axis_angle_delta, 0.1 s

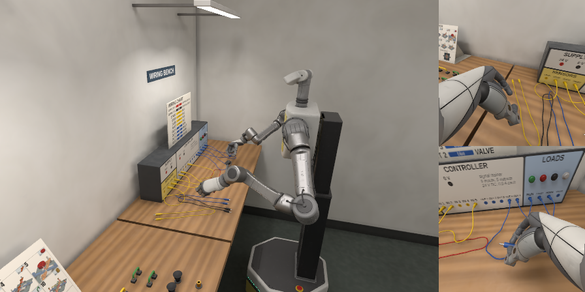R 510 -312 85, 12 59 -80, 94 -34 -10, 0, tips 18 40 122, 19 62 123, 7 49 68, -11 47 61. L 482 395 184, 35 -49 -80, -82 -58 0, 13, tips 16 -31 122, 18 -71 123, 6 -47 80, -11 -43 71. Base. Camera 106 1569 932, 24 -90 -37, -96 -26 2

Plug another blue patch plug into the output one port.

right position: 3.8 2.6 0.0; rotation: 0.01 0.06 -1.00 14.5; thumb: 0.1 1.0 -0.4; index: 0.2 -1.0 -0.5; middle: 0.0 0.0 0.0; ring: 0.0 -0.1 0.0
left position: 0.0 0.0 0.0; gripper: 1.2; thumb: 0.0 0.0 0.0; index: 0.0 0.1 0.0; middle: 0.0 0.0 0.0; ring: 0.0 0.0 0.0
base: 0.0 0.0 0.0
